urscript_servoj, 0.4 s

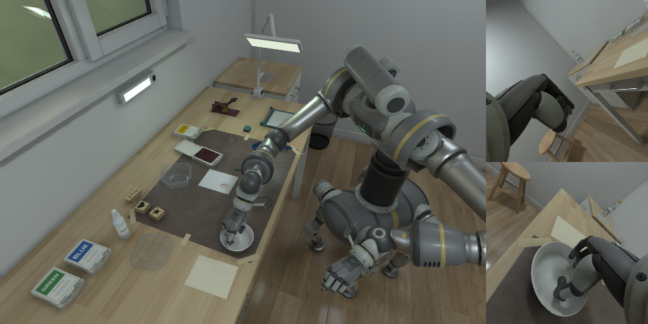R joints 88 7 -57 72 35 -62 19, 789 82 26, 6 4 -100, 83 55 7, 24, tips 14 14 90, 13 65 92, 5 36 63, -8 34 56, -18 33 50. L joints 68 88 -62 130 -7 -52 97, 643 366 97, 51 11 -85, -84 -14 -53, 0, tips 18 -37 67, 15 -40 104, 5 -36 62, -8 -33 56, -19 -32 50. Torso joints 122. Camera 987 614 874, -29 -69 -66, -92 39 0
servoj([1.5407, 0.1180, -0.9912, 1.2563, 0.6164, -1.0879, 0.3236]) # right
rq_move(178) # right
set_thumb([0.014, 0.014, 0.090]) # right
set_index([0.013, 0.065, 0.092]) # right
set_middle([0.005, 0.036, 0.063]) # right
set_ring([-0.008, 0.034, 0.056]) # right
set_little([-0.018, 0.033, 0.050]) # right
servoj([1.1943, 1.5279, -1.0872, 2.2628, -0.1219, -0.9120, 1.6906]) # left
rq_move(255) # left
set_thumb([0.018, -0.037, 0.067]) # left
set_index([0.015, -0.040, 0.104]) # left
set_middle([0.005, -0.036, 0.062]) # left
set_ring([-0.008, -0.033, 0.056]) # left
set_little([-0.019, -0.032, 0.050]) # left
set_torso([0.122])

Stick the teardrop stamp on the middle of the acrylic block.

servoj([1.5894, 0.1319, -0.9449, 1.3449, 0.5466, -1.2934, 0.5126]) # right
rq_move(177) # right
set_thumb([0.014, 0.013, 0.091]) # right
set_little([-0.017, 0.033, 0.050]) # right
servoj([1.1942, 1.5260, -1.0874, 2.2618, -0.1213, -0.9125, 1.6890]) # left
set_thumb([0.017, -0.038, 0.067]) # left
set_index([0.014, -0.040, 0.105]) # left
